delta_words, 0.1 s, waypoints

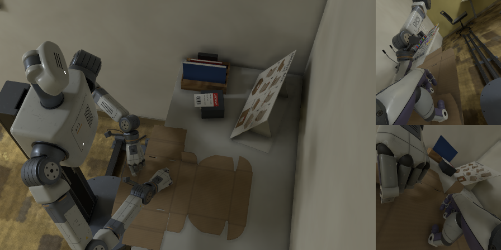R -162 1788 800, 12 98 17, 54 -20 81, 25, tips 18 19 106, 17 75 107, 6 43 75, -10 40 66, -21 39 60. L -290 1776 860, 3 98 -21, -17 21 96, 25, tips 17 -19 106, 16 -74 107, 6 -43 74, -10 -40 66, -21 -39 60. Camera 1793, -2 85 52, 100 3 0

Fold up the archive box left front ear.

R left 3 down 5 near 1 tipaway 0 open 2t503497500i500500501m500500500r500500500l499500499 L right 2 away 2 close 1t500500500i500500500m500500500r500500500l500500500
